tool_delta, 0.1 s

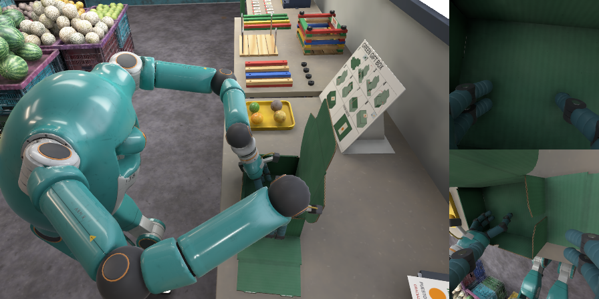R 99 616 528, 2 82 58, -15 57 -81, 93, tips 0 -55 145, 12 55 146, -12 54 146. L 102 768 745, 36 93 2, -7 4 -100, 72, tips 0 45 146, 12 -44 146, -12 -45 146. Base. Camera 790, -2 63 78, 100 4 0

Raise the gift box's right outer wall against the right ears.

R506534497501504491501t500500500i500500500m500499501 L496499510499499500502t500503500i500500500m500503501 B500500500
